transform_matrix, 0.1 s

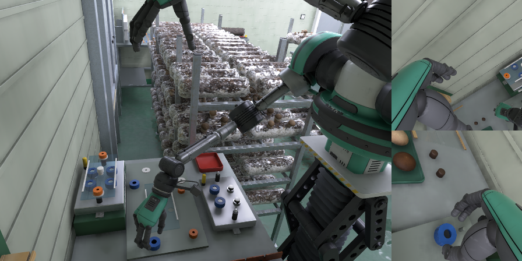R 570 -14 48, 0 1 -100, 71 70 1, 47, tips 15 16 124, 24 78 125, 6 78 125, -10 40 66, -21 39 60. L 533 -50 605, 0 0 -100, -100 0 0, 96, tips 15 12 123, 21 -106 124, 4 -106 125, -13 -107 122, -28 -104 102. Base. Camera 603 526 720, -22 -85 -48, -97 22 6
right matrix: -0.701 0.713 0.003 0.570 0.713 0.701 0.010 -0.014 0.006 0.009 -1.000 0.048; gripper: 0.047; thumb: 0.015 0.016 0.124; index: 0.024 0.078 0.125; middle: 0.006 0.078 0.125; ring: -0.010 0.040 0.066; little: -0.021 0.039 0.060
left matrix: 0.000 -1.000 -0.001 0.533 -1.000 0.000 0.002 -0.050 -0.002 0.001 -1.000 0.605; gripper: 0.096; thumb: 0.015 0.012 0.123; index: 0.021 -0.106 0.124; middle: 0.004 -0.106 0.125; ring: -0.013 -0.107 0.122; little: -0.028 -0.104 0.102
base: 0.000 0.000 0.000

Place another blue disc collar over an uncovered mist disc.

right matrix: -0.699 0.715 0.006 0.570 0.715 0.699 0.011 -0.015 0.004 0.012 -1.000 0.048; thumb: 0.014 0.015 0.124
